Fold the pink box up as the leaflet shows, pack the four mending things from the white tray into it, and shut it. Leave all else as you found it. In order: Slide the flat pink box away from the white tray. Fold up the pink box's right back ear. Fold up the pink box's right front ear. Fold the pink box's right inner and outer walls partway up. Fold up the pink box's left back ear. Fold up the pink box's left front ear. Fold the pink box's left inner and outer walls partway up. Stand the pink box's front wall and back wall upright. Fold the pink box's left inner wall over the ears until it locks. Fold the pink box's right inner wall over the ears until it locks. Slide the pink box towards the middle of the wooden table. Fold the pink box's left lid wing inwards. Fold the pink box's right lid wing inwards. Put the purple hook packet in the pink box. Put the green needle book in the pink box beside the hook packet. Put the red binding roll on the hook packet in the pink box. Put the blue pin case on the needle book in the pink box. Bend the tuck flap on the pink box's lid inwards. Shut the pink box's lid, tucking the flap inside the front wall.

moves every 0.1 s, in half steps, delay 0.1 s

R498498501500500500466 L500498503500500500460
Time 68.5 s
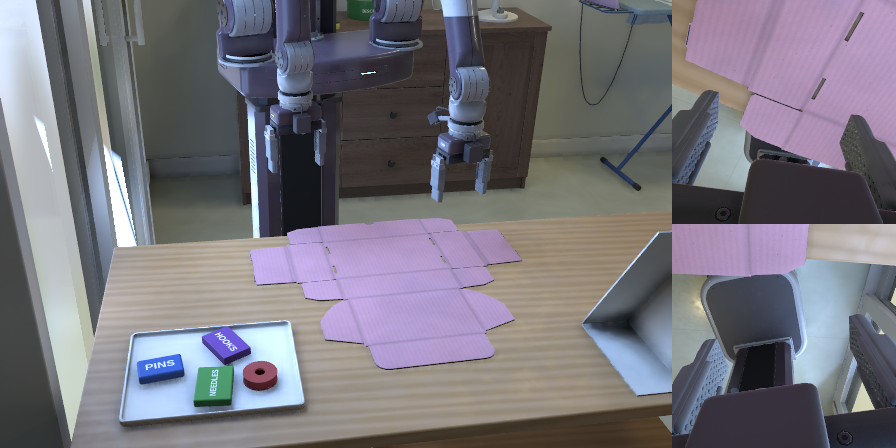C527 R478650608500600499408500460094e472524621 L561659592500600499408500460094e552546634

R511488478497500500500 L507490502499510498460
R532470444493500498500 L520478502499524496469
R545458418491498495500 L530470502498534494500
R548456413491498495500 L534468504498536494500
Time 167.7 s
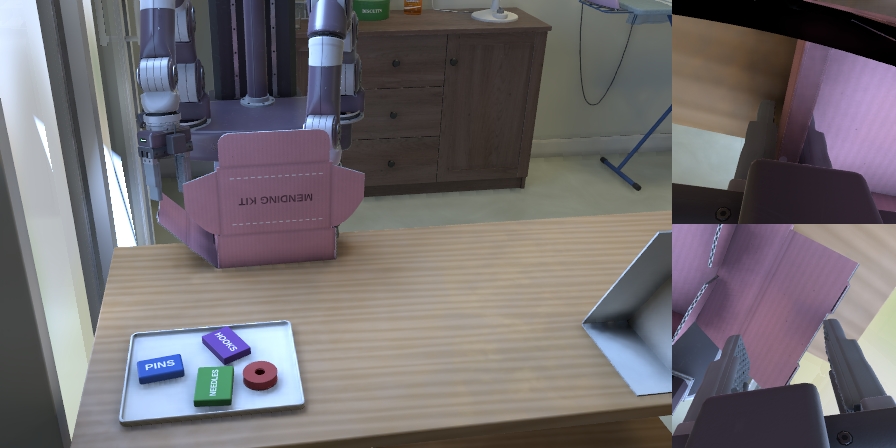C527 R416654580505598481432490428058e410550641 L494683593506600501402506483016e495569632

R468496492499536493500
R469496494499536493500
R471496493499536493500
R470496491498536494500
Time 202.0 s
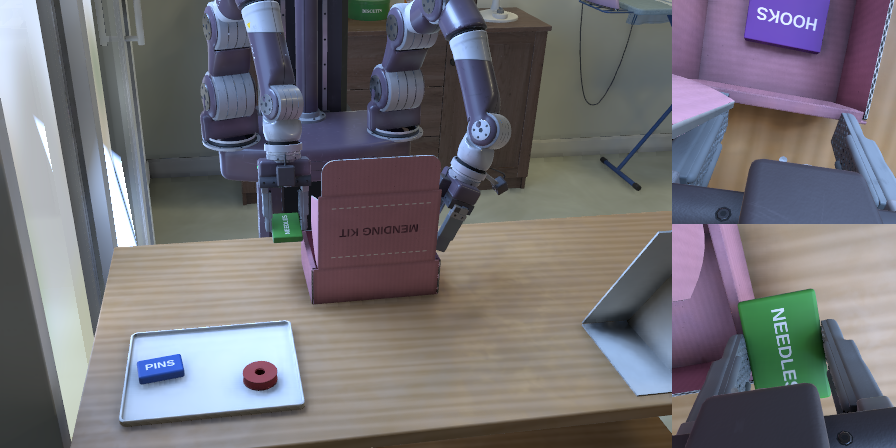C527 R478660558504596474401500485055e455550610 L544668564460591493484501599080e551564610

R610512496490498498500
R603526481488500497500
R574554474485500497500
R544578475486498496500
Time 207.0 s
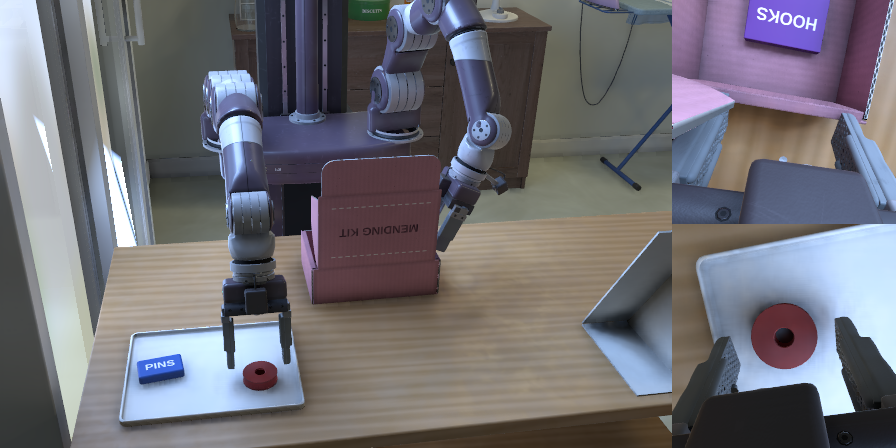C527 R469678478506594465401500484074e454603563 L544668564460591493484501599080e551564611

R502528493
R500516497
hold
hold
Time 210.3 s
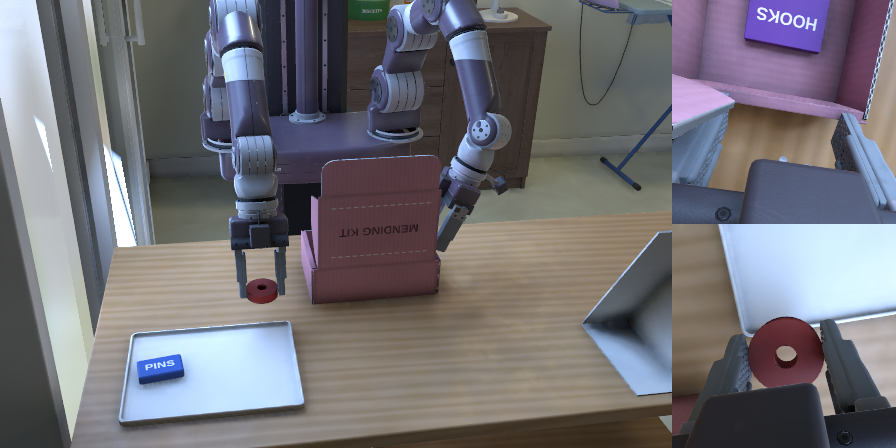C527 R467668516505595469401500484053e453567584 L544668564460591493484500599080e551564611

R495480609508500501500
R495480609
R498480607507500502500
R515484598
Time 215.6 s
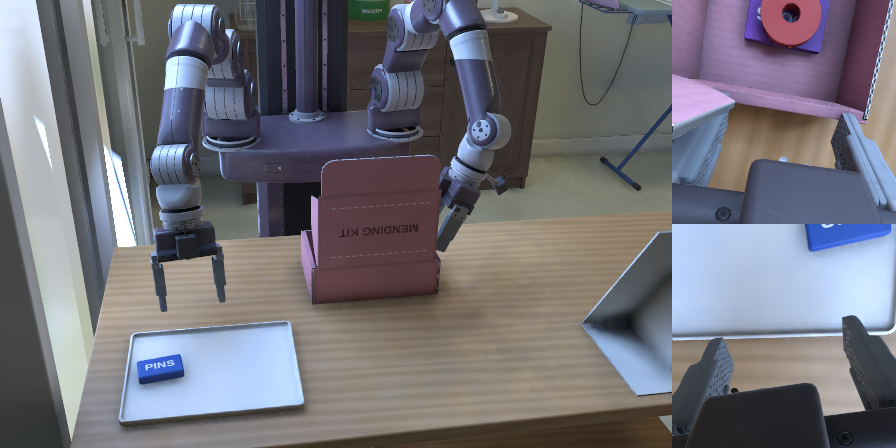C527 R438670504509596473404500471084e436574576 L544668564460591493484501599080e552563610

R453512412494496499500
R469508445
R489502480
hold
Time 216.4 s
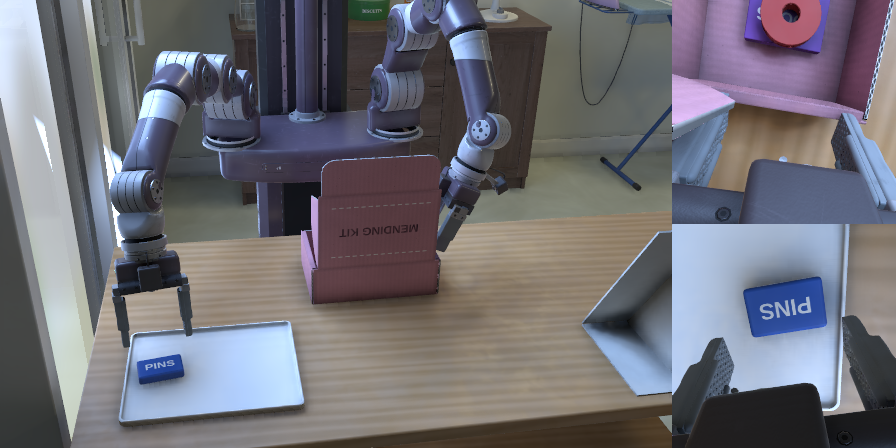C527 R429673486510595470405500469084e431593566 L544668564460592493484501599080e552563610

R511538478
R507532492
R506526498
R504514502
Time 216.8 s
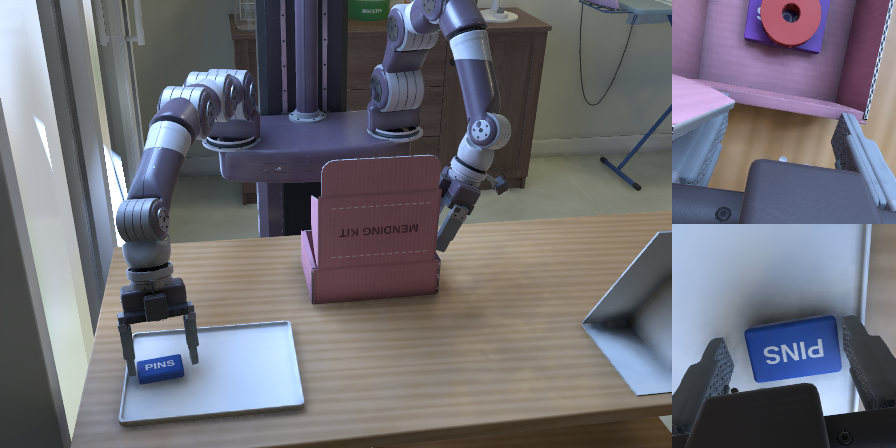C527 R431681480510595471405500469084e432605562 L544668564460592493484501599080e552563610

R501506502
hold
R500500500500500500497
hold
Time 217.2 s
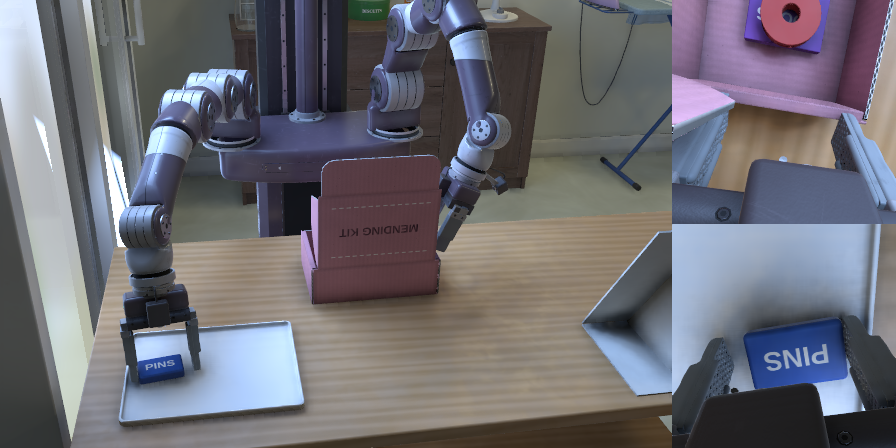C527 R432684480510595470405500469084e432606562 L544668564460592493484501599080e552563610

R501498502498500501497
hold
R500498500500500500497
R500500500
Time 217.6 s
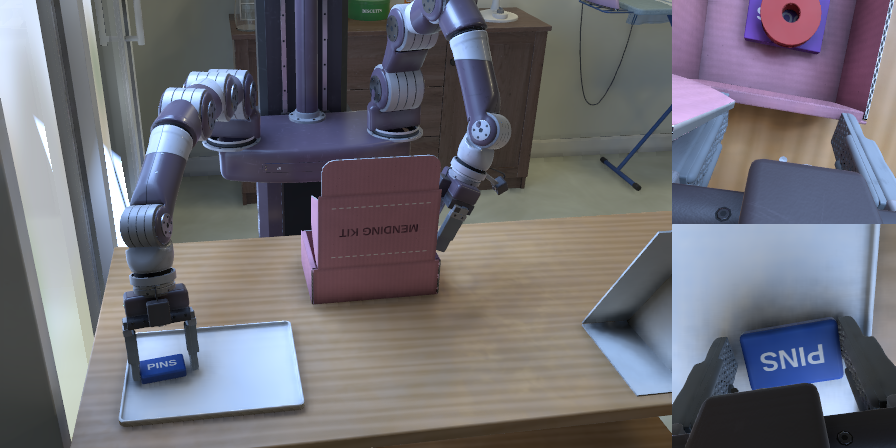C527 R432683480509595470405500469078e433605562 L544668564460592493484501599080e552563610

R500500500500500500497
hold
R501498502500500500497
hold
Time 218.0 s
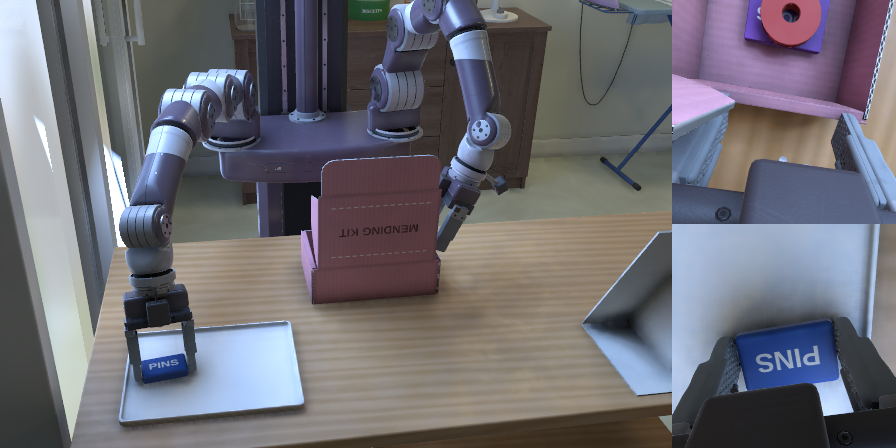C527 R432684480510595470405500469072e432606562 L544668564460592493484501599080e552563610

R501498502500500500497
hold
R500500500
hold
hold
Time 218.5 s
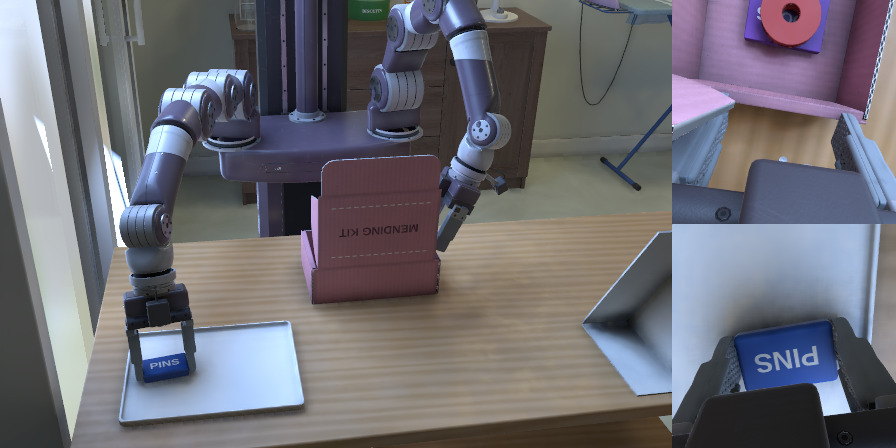C527 R432684480510595470405500469069e432606562 L544668564460592493484501599080e552563610

R500472510
R504446525500502500500
R517442550
R530456576503504500500
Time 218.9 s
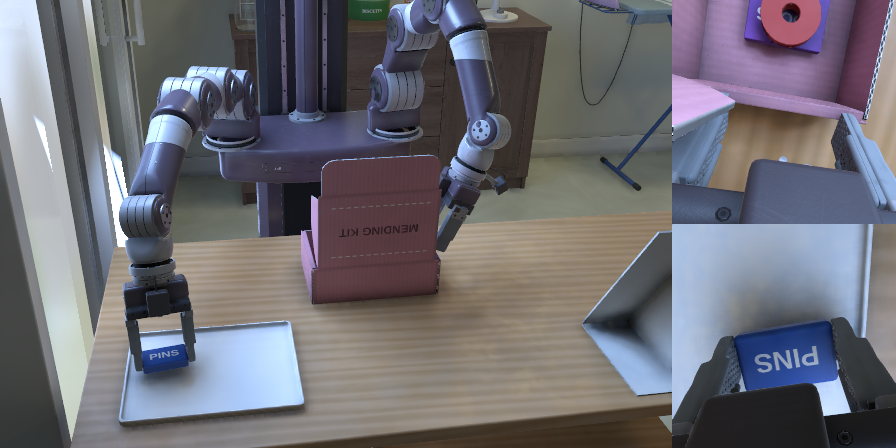C527 R432678482510595470405500470069e433599564 L544668564460592493484501599080e552563610

R540468591506504501500
R545476597506504501500
R546480599504504502500
R546482599504504502500
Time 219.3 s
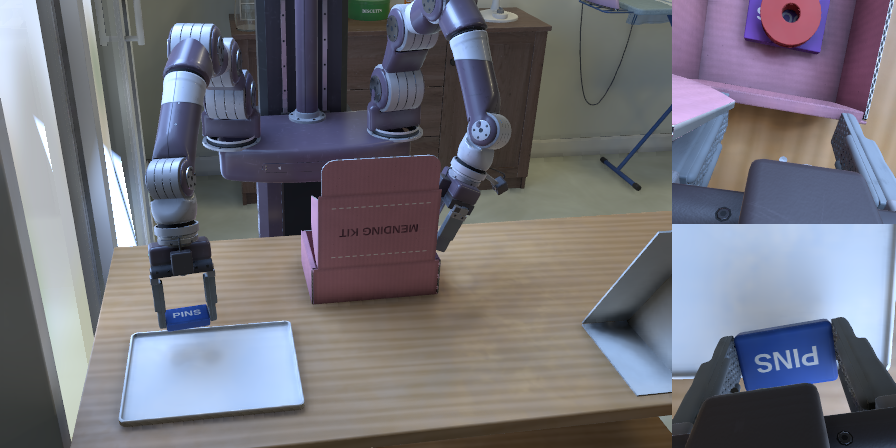C527 R439671500508595471404500473069e437578574 L544668564460592493484500599080e552563610

R546480599506504501500
R548480598506504501500
R548482598506504501500
R546482599504504499500
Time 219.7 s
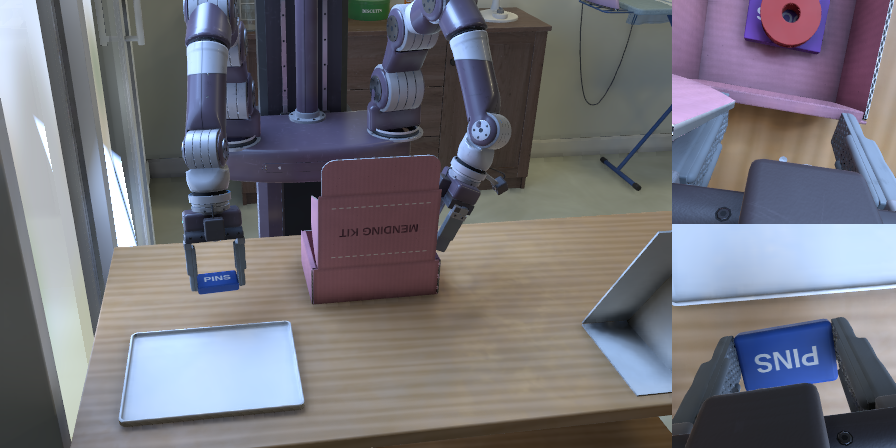C527 R451667524506596473403499476069e444561590 L544668564460592493484500599080e552563610

R545480597504504499500
R546482596506506501500
R548482595506506501500
R553482591
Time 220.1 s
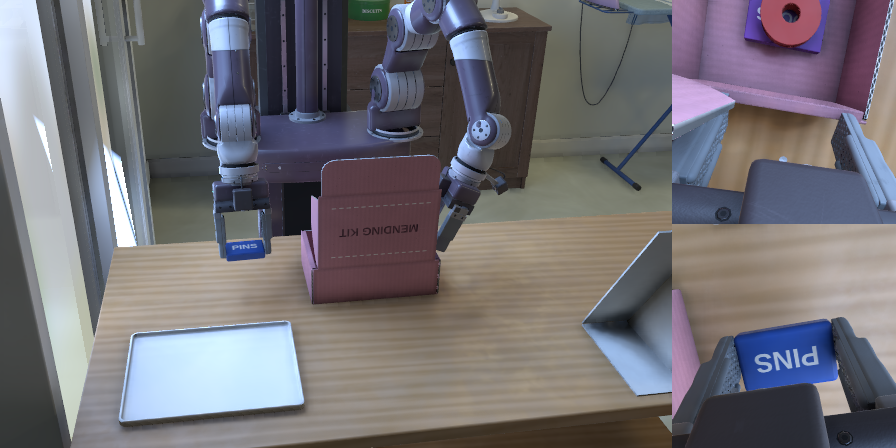C527 R459663542505596474402500480069e448555600 L544668564460592493484501599080e552563610

R570488572503504500500e529480543
R590494545500504500500e539494523
R604498527499502498500e547504511
R606502517497502500500e549512504
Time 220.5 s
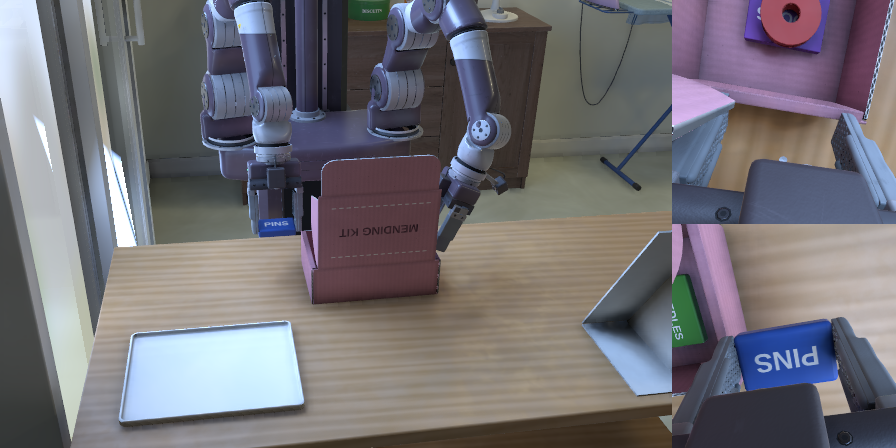C527 R474661557504597475402499483069e454550610 L544668564460592493484501599080e552563610

R608508503496502498500e555518495
R602518490495500497500e560528482
R582542478493500498500
R557564475495500497500
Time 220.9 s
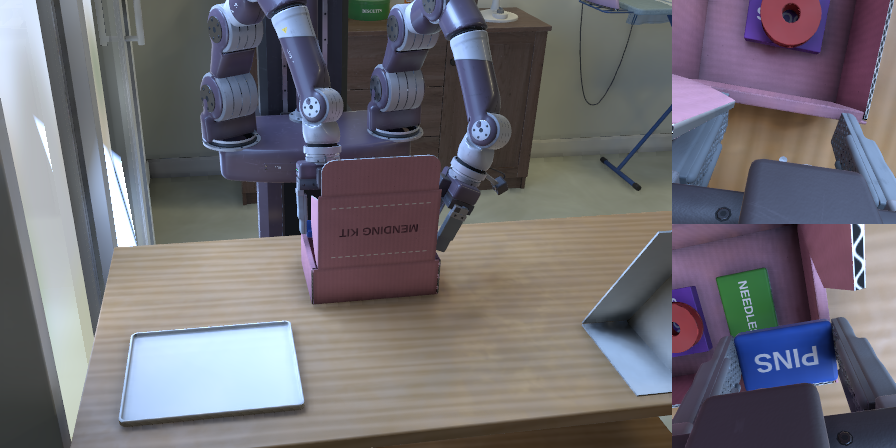C527 R496662558504596472401499484069e466554609 L544668564460591493484501599080e552563610

R531574481
R510568490
R500548497
R500528500
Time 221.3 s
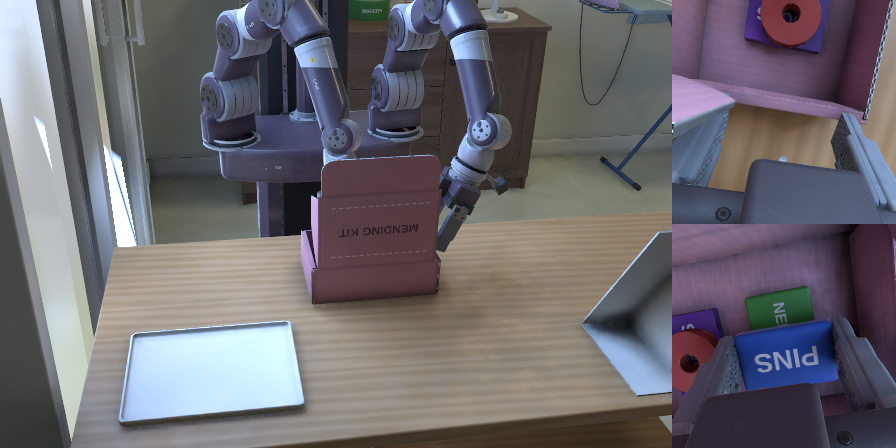C527 R504677554505595470401500484069e475565601 L544668564460591493484501599080e552563610

R500512500
hold
hold
R500502500498500501510
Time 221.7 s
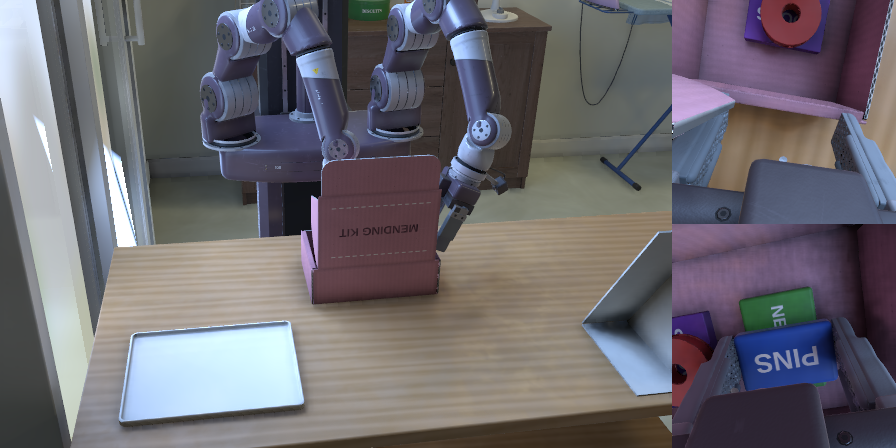C527 R504681554505595469401500484069e476568600 L544668564460591493484501599080e552563610

hold
hold
hold
R498476501503500500500
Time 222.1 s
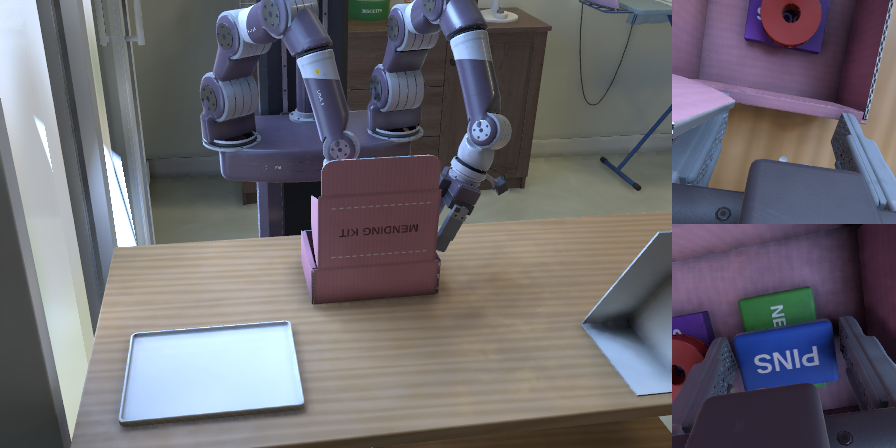C527 R504681554505595469401500484079e476568600 L544668564460591493484501599080e552563610

R499434508508500501500
R501410517514494504500
R503412523516484507500
R506426523512474508500
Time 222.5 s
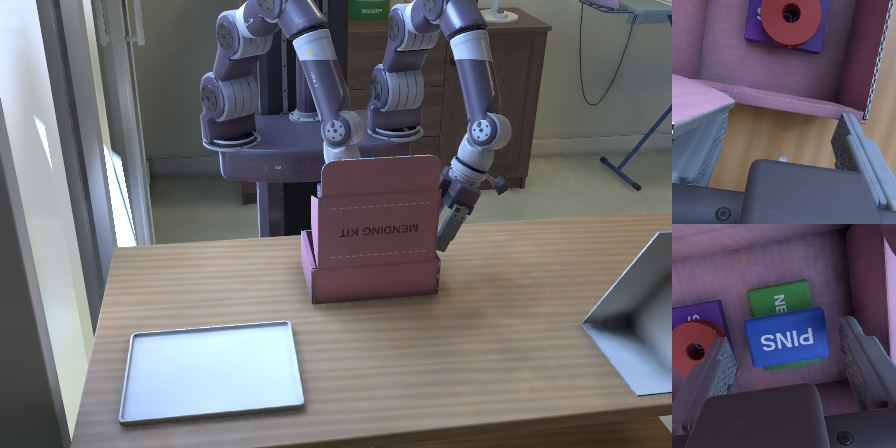C527 R504669556504596474402499482079e473560604 L544668564460591493484501599080e552563610

R507442515502468509500
R508450507495464509514
R508450507492464509500
R508450507492464509500
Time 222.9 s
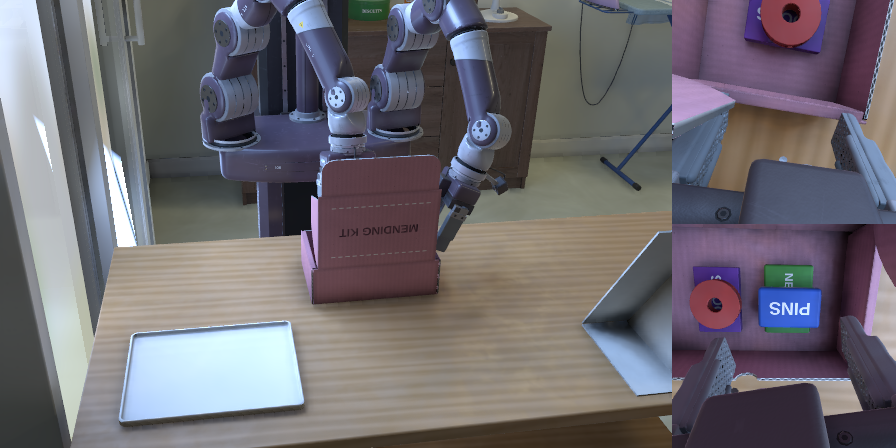C527 R505654559503597476410492458093e467552612 L544668564460591493484501599080e552563610

R507450505492464509500
R508452504492464509500
R508454504492464509500
R508454501492466509500
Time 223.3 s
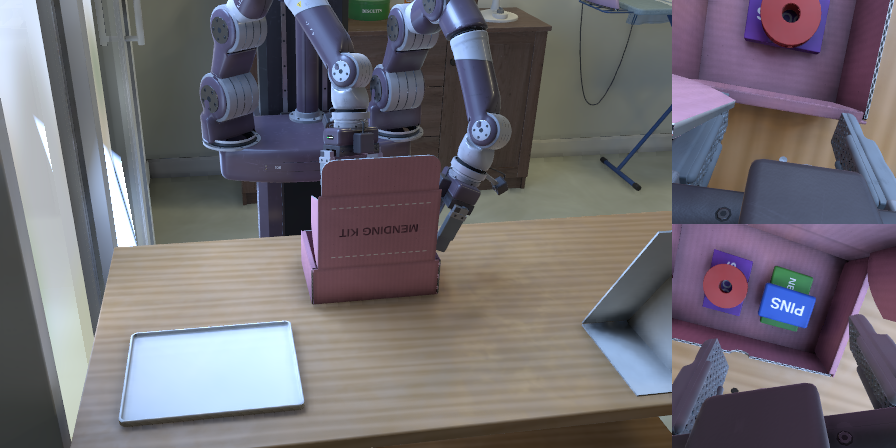C527 R507645561504596471423484438093e465549617 L544668564460591493484501599080e552563610

R507460497490468510500
R510464490487468513500
R510466484486468514500
R509468482486468514500
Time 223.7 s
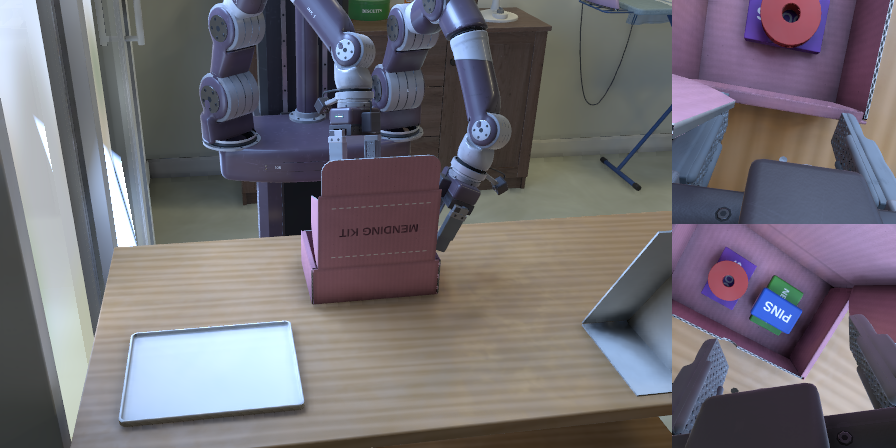C527 R509636560504593464442473423093e462547621 L544668564460591493484501599080e552563610

R509470482486468514500
R510470484486468514500
R510470484484468515500
R510468484484470515500
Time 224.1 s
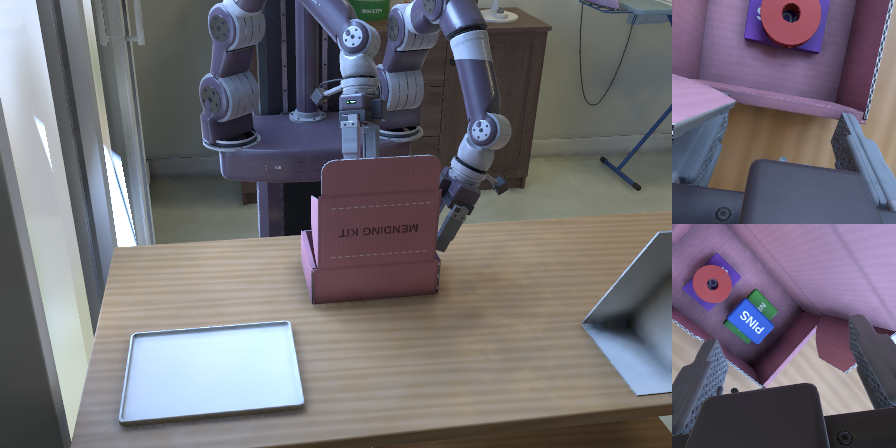C527 R511629557504589455466459415093e462546622 L544668564460591493484501599080e552563610

R510468484486470514500
R509468482486468514500
R509470482486468514500
R512474473484470513500
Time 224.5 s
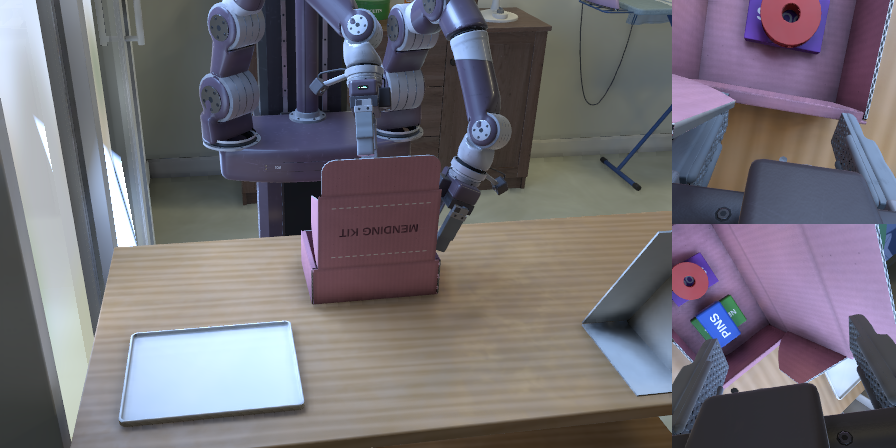C527 R513622553506584446492447416093e461546624 L544668564460591493484501599080e552563610

R515480455483474511500
R514500440482484507500
R511528434481494502500
R508554443483498498500
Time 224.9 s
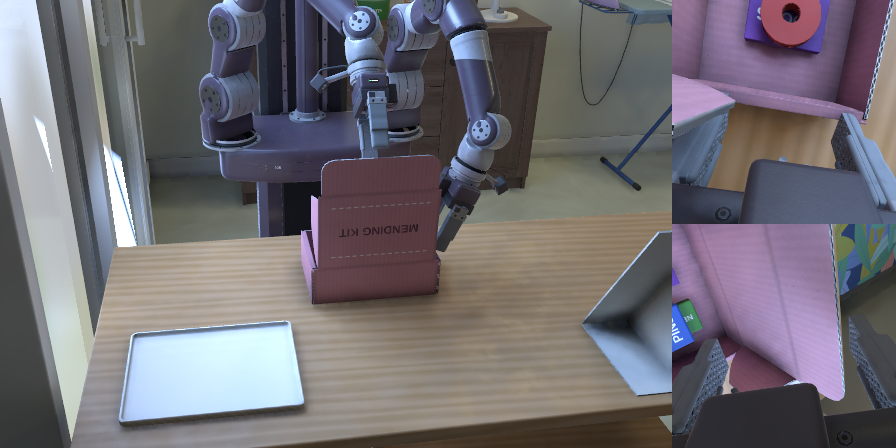C527 R516619544510578438512437423093e462547622 L544668564460591493484501599080e552563610

R507570458485500497500
R504560466481500495500
R504532466472500494500
R504510463464500493460
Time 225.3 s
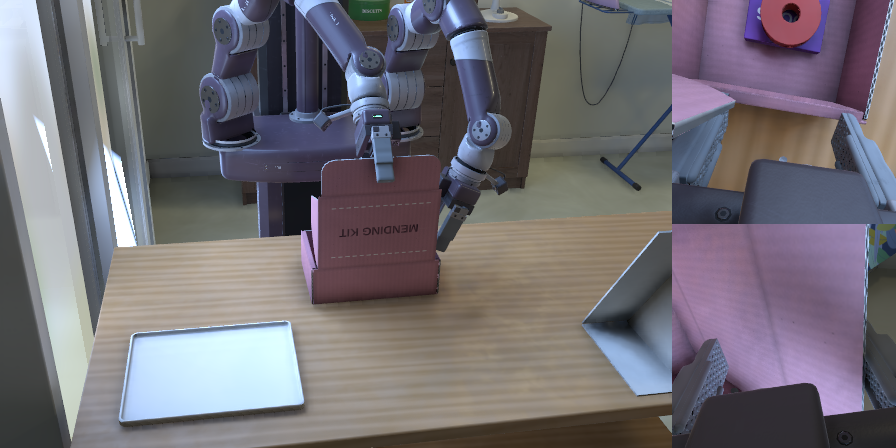C527 R518631534511569429512428432093e469552614 L544668564460591493484501599080e552563610

R507506464461500493460e522530485
R507522464464500493460e531538475
R507528458464500493466
R507520461461500493500
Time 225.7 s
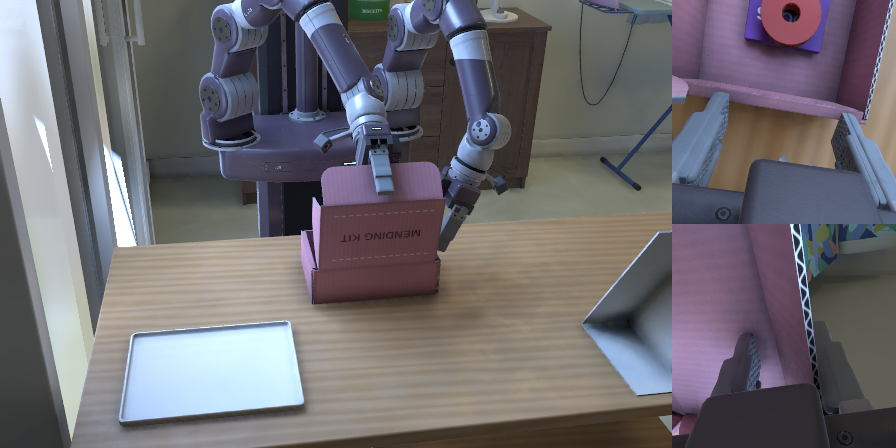C527 R519632527514547413508412453036e473558611 L544668564460592493484501599080e552564610

R507520464460500491500
R506518472468500492500
R502512486
R501504502506500501540
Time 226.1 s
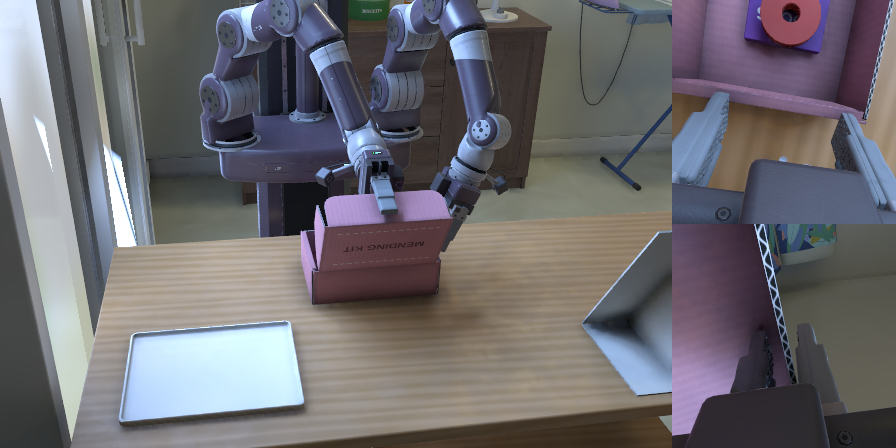C527 R520636519515522404504403478021e480569604 L544668564460591493484501599080e551564610

R507500515522500505540
R510498522533500507540
R514496524538502506533
R514496524538502506500
